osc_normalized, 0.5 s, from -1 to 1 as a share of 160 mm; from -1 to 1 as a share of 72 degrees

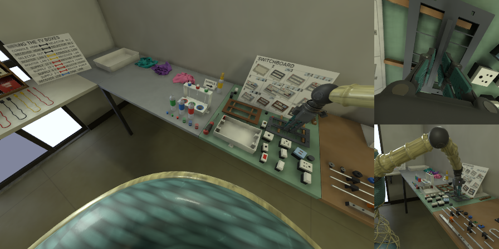R 724 -401 40, 0 0 -100, -97 24 0, 18. Base. Camera 123 23 602, 60 20 -77, 31 -95 0

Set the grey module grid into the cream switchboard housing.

[-0.005, 0.007, -0.037, 0.000, 0.000, 0.000, 0.68, 0.000, 0.000, 0.000]
